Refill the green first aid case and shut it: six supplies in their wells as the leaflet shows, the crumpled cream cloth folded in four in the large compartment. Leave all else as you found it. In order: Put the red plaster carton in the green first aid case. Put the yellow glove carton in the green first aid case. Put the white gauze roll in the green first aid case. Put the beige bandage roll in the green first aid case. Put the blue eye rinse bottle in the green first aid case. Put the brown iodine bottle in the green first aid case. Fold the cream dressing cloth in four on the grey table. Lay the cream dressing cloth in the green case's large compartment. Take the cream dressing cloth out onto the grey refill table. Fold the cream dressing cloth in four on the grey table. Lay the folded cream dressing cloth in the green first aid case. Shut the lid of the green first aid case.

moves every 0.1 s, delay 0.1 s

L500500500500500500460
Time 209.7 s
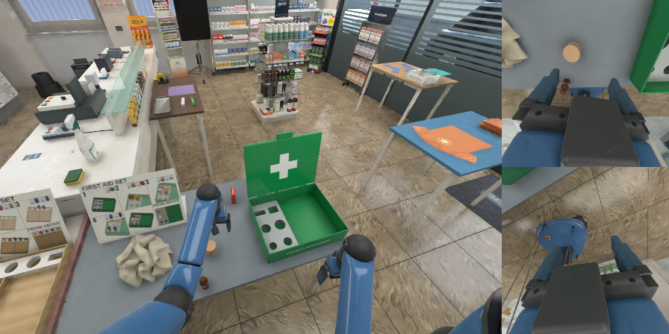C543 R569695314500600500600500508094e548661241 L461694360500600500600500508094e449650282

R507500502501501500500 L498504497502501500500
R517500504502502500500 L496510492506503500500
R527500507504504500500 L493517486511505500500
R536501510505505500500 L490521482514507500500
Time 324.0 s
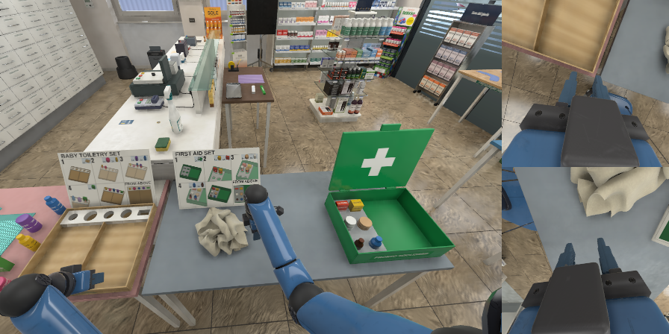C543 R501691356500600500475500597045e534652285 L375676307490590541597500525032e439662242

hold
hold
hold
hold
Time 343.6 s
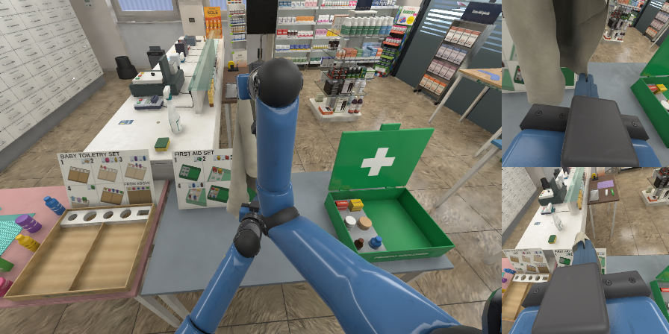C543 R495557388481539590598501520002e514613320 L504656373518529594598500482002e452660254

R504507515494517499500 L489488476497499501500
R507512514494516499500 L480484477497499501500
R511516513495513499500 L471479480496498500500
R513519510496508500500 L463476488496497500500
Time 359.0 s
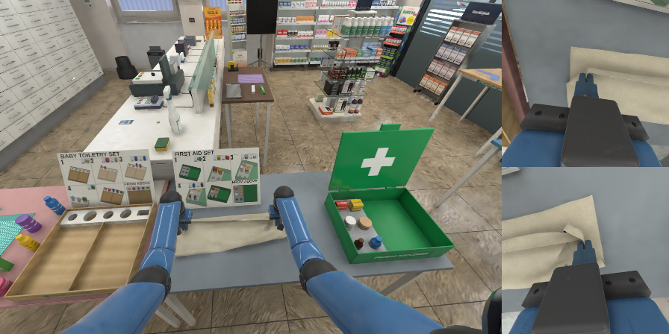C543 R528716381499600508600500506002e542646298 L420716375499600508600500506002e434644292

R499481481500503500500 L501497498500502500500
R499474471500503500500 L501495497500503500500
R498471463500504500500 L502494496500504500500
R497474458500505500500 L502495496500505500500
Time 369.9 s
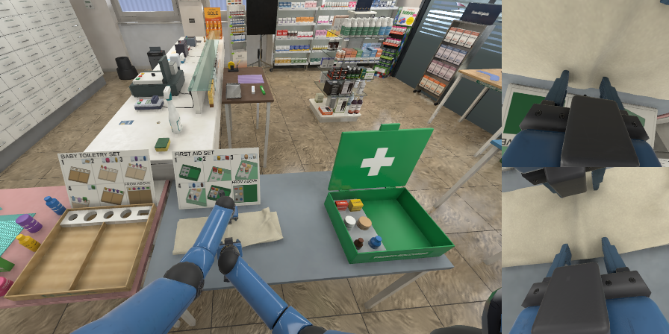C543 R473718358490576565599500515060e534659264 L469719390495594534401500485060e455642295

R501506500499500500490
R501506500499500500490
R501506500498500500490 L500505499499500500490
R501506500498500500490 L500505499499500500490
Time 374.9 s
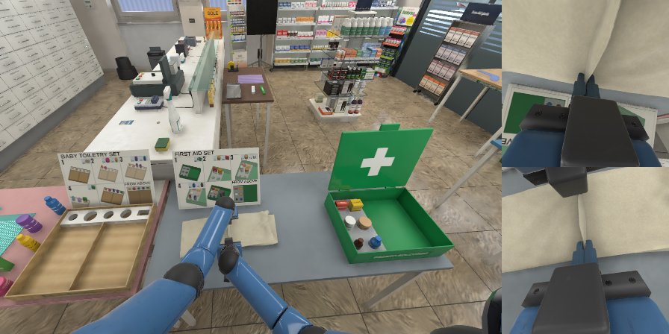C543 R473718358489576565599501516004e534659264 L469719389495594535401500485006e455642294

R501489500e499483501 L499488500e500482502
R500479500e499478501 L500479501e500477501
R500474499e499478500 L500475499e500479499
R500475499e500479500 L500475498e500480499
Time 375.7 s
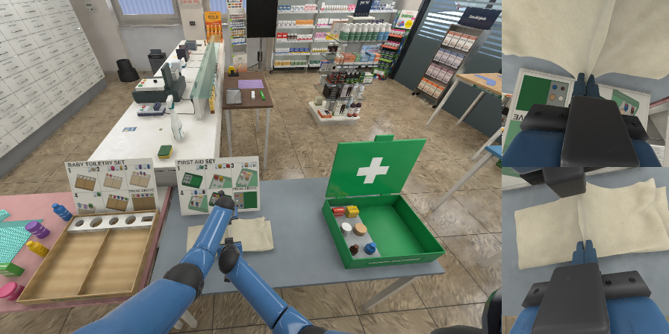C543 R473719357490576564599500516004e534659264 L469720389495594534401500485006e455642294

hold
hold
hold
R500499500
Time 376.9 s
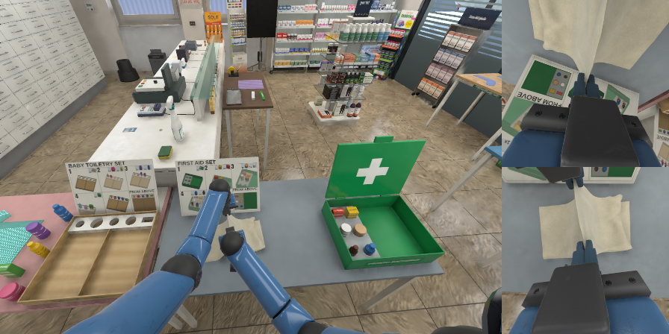C543 R478702358491585552596493528004e534659266 L469702388504598518404509473006e453638299

R515461503493488489500 L501459497494487491500
R516466503495487489500 L501464495497486491500
R516470503496487489500 L501469495500485492500
R516472503498487489500 L502472495502484493500
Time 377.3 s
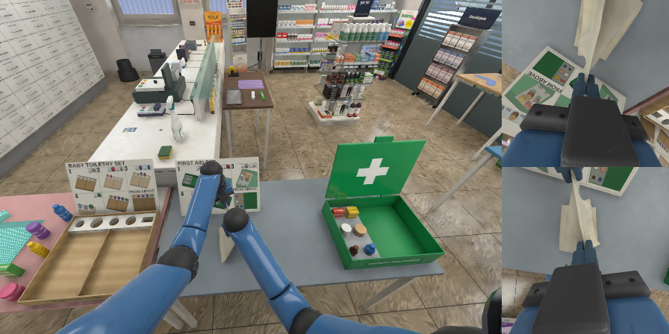C543 R484685359496590543587482546004e532656272 L469685386515598511413518455006e451637301

R517474504499486490500 L502473495503484494500
R516475504500485491500 L502474494504484494500
R516475505501485492500 L503474494505484494500
R516474506502485493500 L503474493505483495500
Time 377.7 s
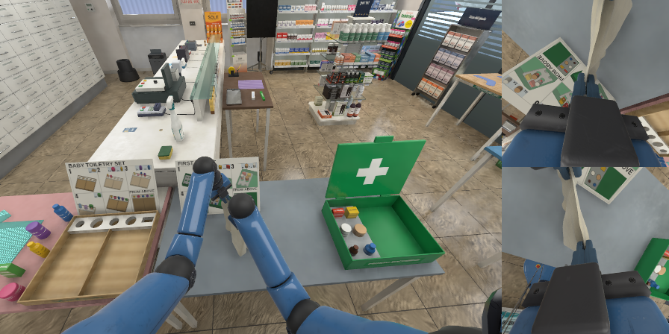C543 R491673361500591541571471564004e531655277 L470673384521596520428528437006e449641296

R516474506503485494500 L503473492504483496500
R515475506504484495500 L504474492504483496500
R515476506505484496500 L505475493505483497500
R515479507505484497500 L505478492505483497500
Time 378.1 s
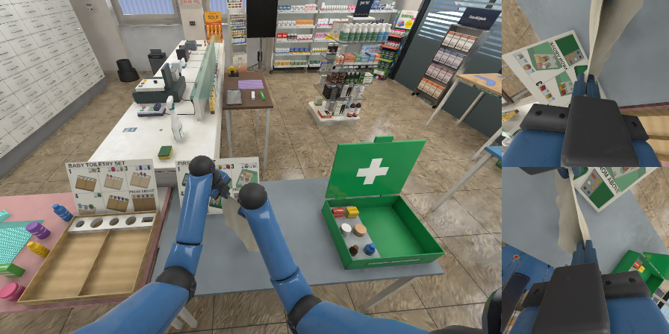C543 R498661363498589545551462577004e532654280 L472662380520593532448538423006e450644292

R514482508504484497500 L505481492504483497500
R513485508504483498500 L506486491503483498500
R513489508503483498500 L506489491503482499500
R513493508503483499500 L507493491503482499500
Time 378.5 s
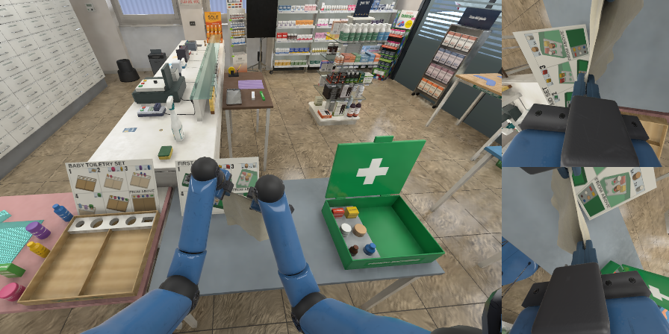C543 R503653367488586549529455585004e535654282 L474653377514590542470545416006e453647288

R512496508503483499500 L508496490503483499500
R512499508502484499500 L508498490502483500500
R511499508502485500500 L507499490502484500500
R509500507502488500500 L506500492502487500500
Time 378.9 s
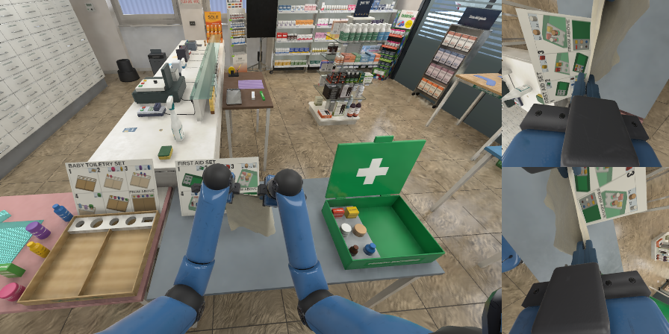C543 R509651371477585548506452587004e539654284 L478651373503588548494548413006e457649284

R507500505501491499500 L504500494501491500500
R504500503501495499500 L501499497500495500500
hold
L499499500
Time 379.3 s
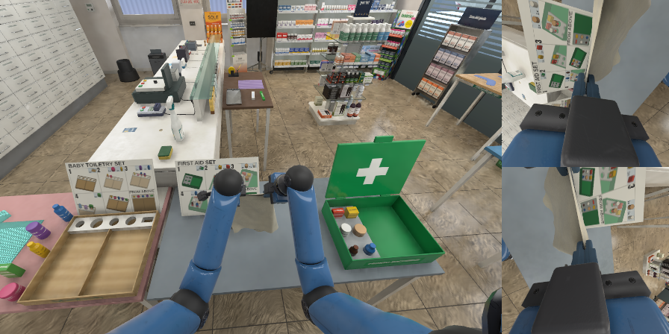C543 R511651373470583546493450586004e542653286 L480651370496587550507550414006e459649282

hold
hold
hold
hold
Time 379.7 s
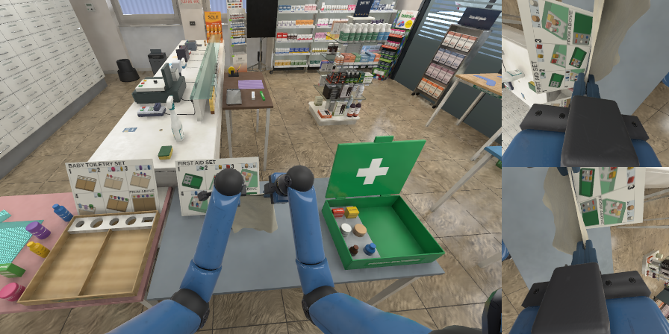C543 R511651373470583546493450586004e542653285 L480651370496587550507550414006e459649282

hold
hold
hold
hold
hold
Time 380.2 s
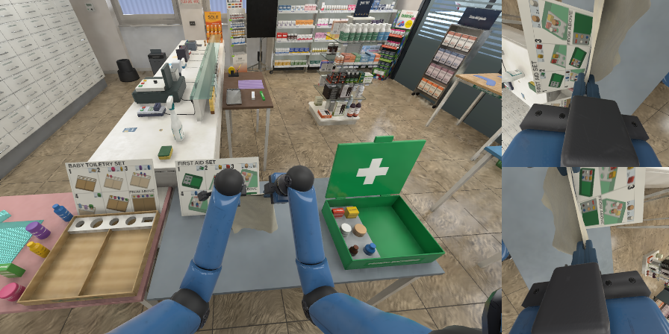C543 R511651373470583546493450586004e542653285 L480651370496587550507550414006e459649282

hold
hold
hold
hold
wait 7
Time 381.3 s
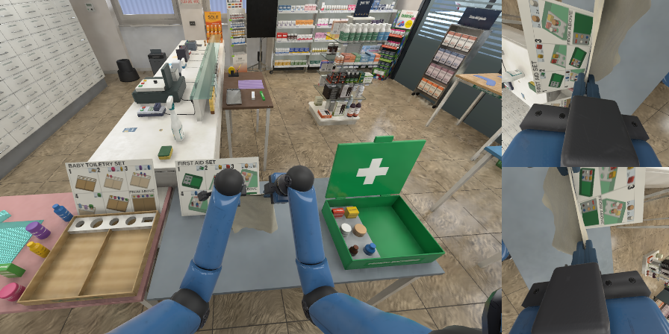C543 R511651373470583546493450586004e542653285 L480651370496587550507550414006e459649282

hold
hold
hold
hold
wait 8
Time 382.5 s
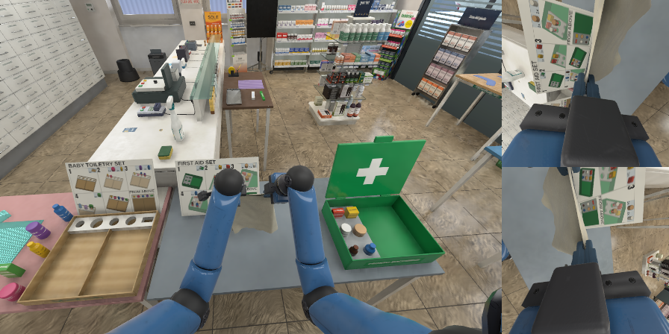C543 R511651373470583546493450586004e542653285 L480651370496587550507550414006e459649282

hold
hold
hold
hold
R501498500 L499498500
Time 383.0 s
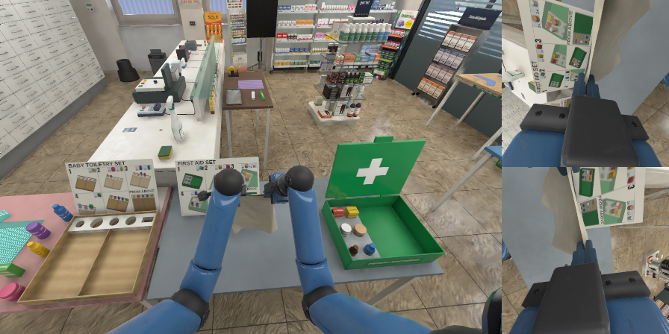C543 R511651373470583546493450586004e542653285 L480651370496587550507550414006e459649282

R501492500e500492500 L499492500e499493500
R501487500e500486500 L499486500e499487499
R500487500e500486499 L499486500e499486499
R500493499 L499493499500500500500
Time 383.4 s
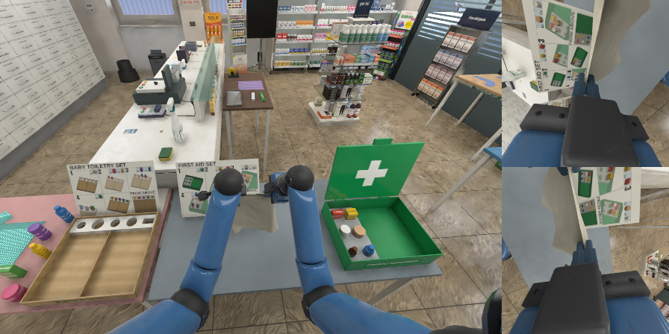C543 R511651373470583546493450586004e542654285 L480651370496587550507550414006e459650282

hold
hold
R501500501
hold
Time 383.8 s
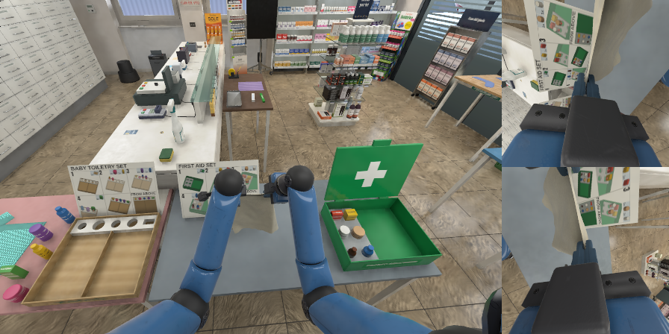C543 R511651373470583546493450586004e542653286 L480651370496587550508550414006e459649282

hold
B500499500
B500496500
B501490500
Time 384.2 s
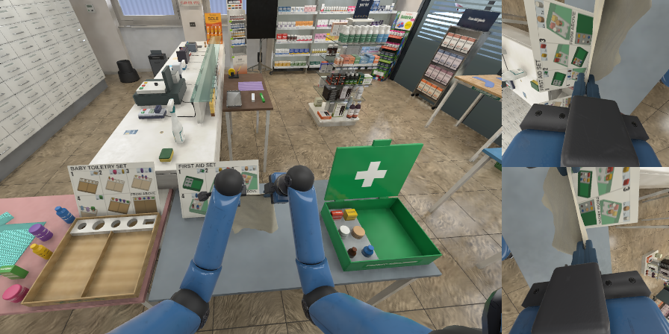C543 R512651373470583546493450586004e542653286 L480651370496587550508550414006e460649282

B501484500
L502499501 B502479500
B502473500
B502468501
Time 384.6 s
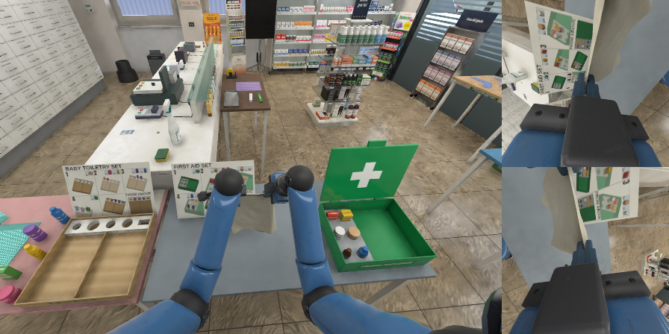C543 R512651373470583546492450586004e541653285 L480651370496587550508550414006e459649281

B502464501
B503459500
B504455500
B504451501
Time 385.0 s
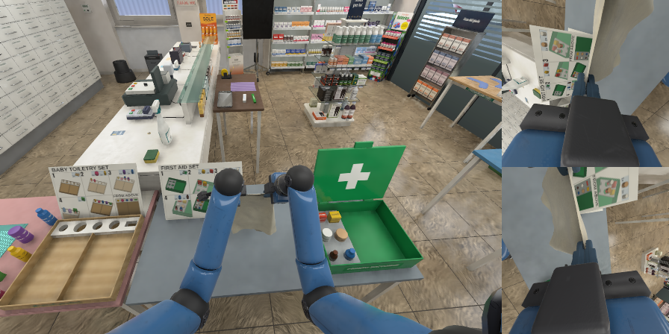C543 R512651373470583546492450586004e540653285 L480651370496587550508550414006e458649282

B504448501
B504444501
B504441500
B504439500
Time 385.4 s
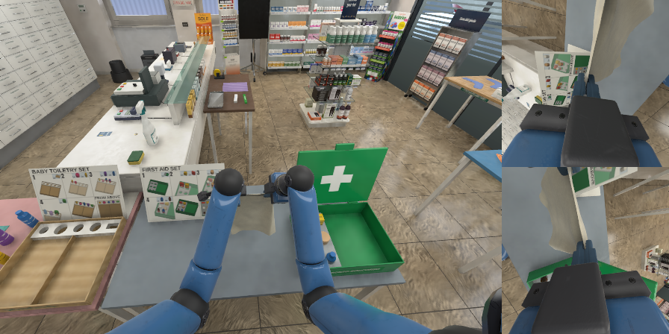C543 R512651373470583546492450586004e539653285 L480651370496587550508550414006e456649281

B505438501
B505436501
B505435501
B505434501
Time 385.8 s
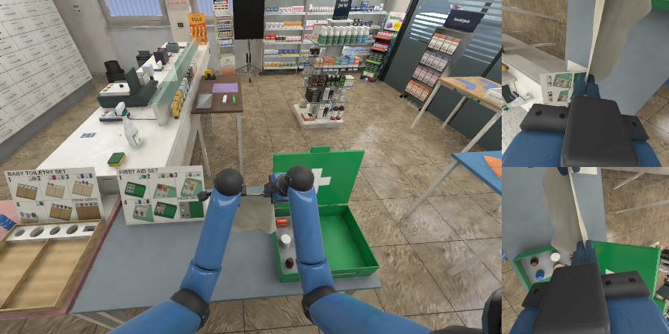C543 R512651373470583546493450586004e538653285 L480651370496587550508550414006e456649281

B505434501
B504435500
B504437500
B505438501
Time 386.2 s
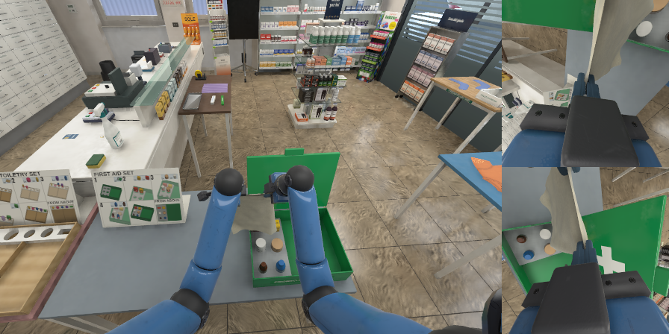C543 R511651373470583546493450586004e538653285 L480651370495587550508550414006e456649281

B505439501
B504442501
B504445500
B504448500
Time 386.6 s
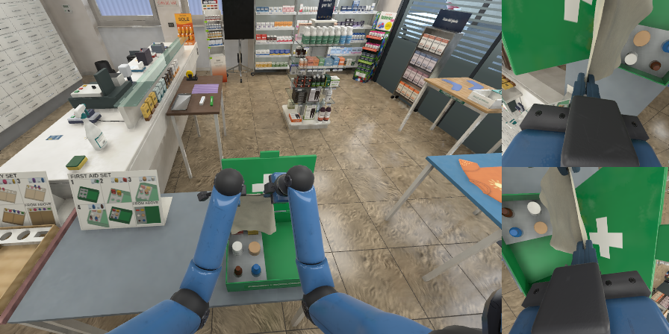C543 R511651373470583546493450586004e539653285 L480651370495587550508550414006e456649281

B504451501
B503455501
B503460500
B503465500
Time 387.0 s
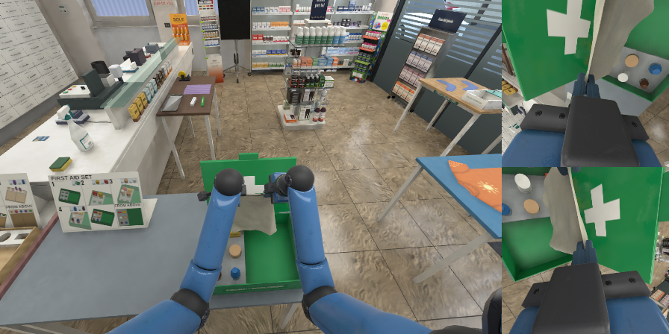C543 R511651373470583546493450586004e539653285 L480651370495587550508550414006e457649281

B503469500
B502474500
B501479500
B501485501
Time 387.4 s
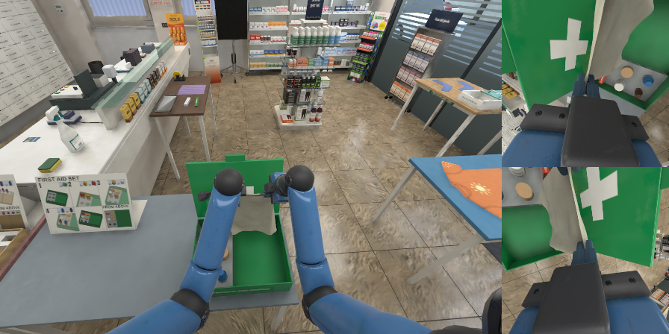C543 R511651373470583546493450586004e540653285 L480651370495587550508550414006e458649281

B501491501
B500496500
hold
hold
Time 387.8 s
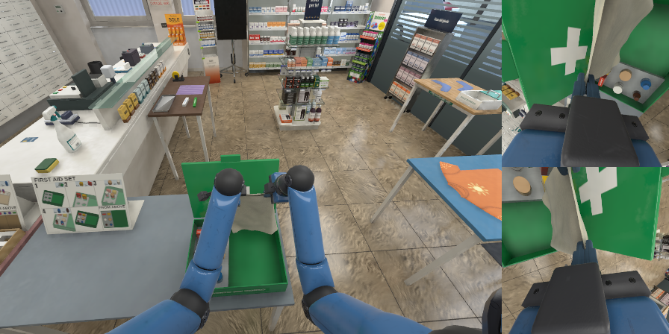C543 R511651373470583546493450586004e541653285 L480651370495587550508550414006e459649282

hold
hold
hold
R501500500500500500500 L501500500500500500500
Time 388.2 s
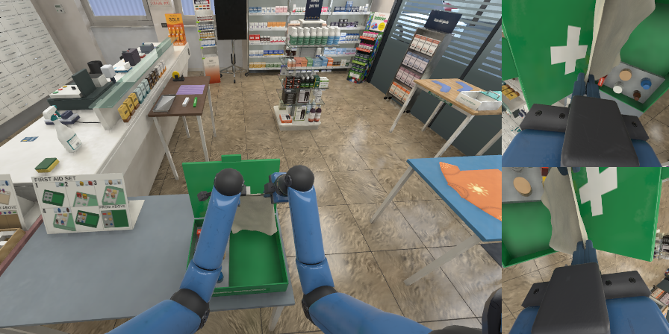C543 R512651373470583546493450586004e542653286 L480651370496587550508550414006e460649282

hold
hold
hold
R500509504499503496500 L500508505499501500500
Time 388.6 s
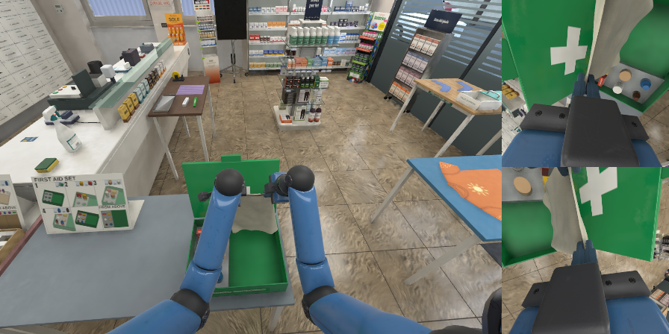C543 R512651373469583546492450586004e542653285 L480651370495587550508550414006e460649282

R502519510498505492500 L501518511497501500500
R503527515496507489500 L501526516495501500500
R503533519496508487500 L501532520495502500500
R502535521495507488500 L500535522495502500500
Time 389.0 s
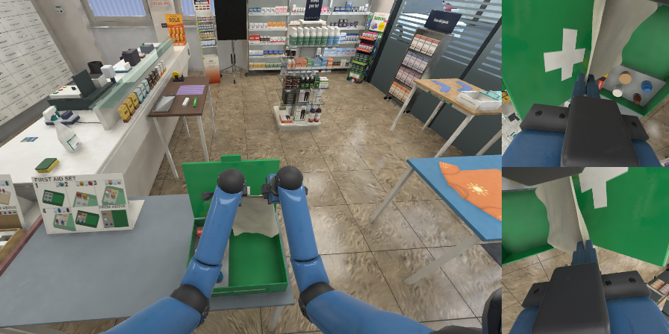C543 R512660378483588544493454589004e540652287 L481660375496589545507546411006e459648283

R502534521495506490500 L500533522494501499500
R502533520494504494500 L499532521493501499500
R501532516494501497500 L498531517493501499500
R502530499493501498500 L500530499493501499500
